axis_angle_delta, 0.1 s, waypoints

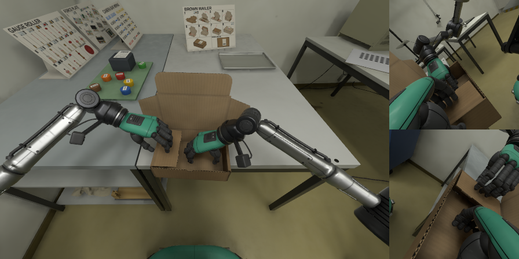R 443 -30 737, 1 0 -100, 10 99 0, 66, tips 15 7 124, 21 87 125, 4 88 125, -13 90 122, -28 92 108. L 451 115 799, -5 -28 -96, 13 95 -29, 41, tips 15 -19 124, 21 -77 126, 4 -74 124, -12 -75 122, -28 -77 109. Base. Head 0 34. Camera 193 0 1186, 66 0 -75, 0 -100 0

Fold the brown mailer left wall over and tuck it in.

right position: 0.0 -0.2 -1.0; rotation: -0.75 0.61 0.26 1.1; gripper: 6.7; thumb: 0.0 -0.1 0.0; index: 0.0 0.0 0.1; middle: 0.0 0.0 0.0; ring: 0.0 0.0 0.0; little: 0.0 0.0 0.0
left position: 0.1 -0.1 -0.9; rotation: 0.79 -0.14 -0.60 2.9; gripper: 4.1; thumb: 0.0 0.0 0.0; index: 0.0 0.3 0.0; middle: 0.0 -0.1 0.0; ring: 0.0 0.0 0.0; little: 0.0 -0.1 0.0
base: 0.0 0.0 0.0
head: -0.7 0.8
